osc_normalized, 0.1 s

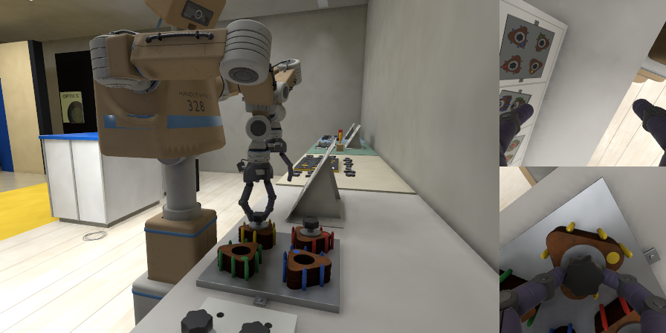R 295 -96 92, 0 0 -100, 59 81 0, 32, tips 0 -24 145, 0 24 146. L 277 185 135, 0 0 -100, -92 -40 0, 102, tips 0 60 146, 0 -59 147. Base. Camera 484 -810 352, -28 94 -17, 96 29 0

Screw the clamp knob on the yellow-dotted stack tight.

[0.002, -0.002, -0.003, -0.001, 0.000, -0.009, 0.49, 0.000, -0.029, 0.004, 0.000, 0.039, 0.007, 0.000, 0.000, 0.000, 0.000, 0.000, 0.000, -0.62, 0.000, 0.000, 0.000, 0.000, 0.000, 0.000, 0.000, 0.000, 0.000]
